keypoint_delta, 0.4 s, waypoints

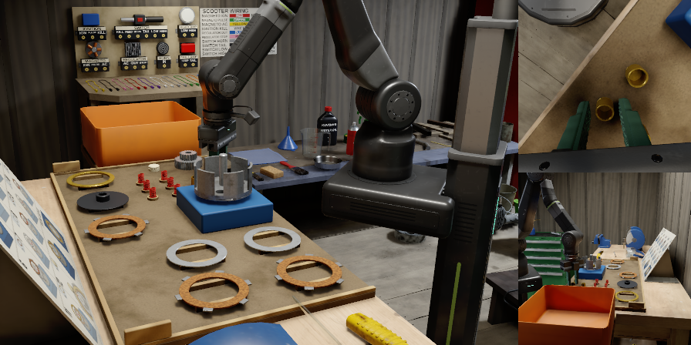R -87 443 1297, 0 100 0, -34 0 -94, 31. Base. Camera 1357, 1 32 95, 100 -2 0

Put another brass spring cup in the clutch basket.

R500500500494500486505500514 B500500500
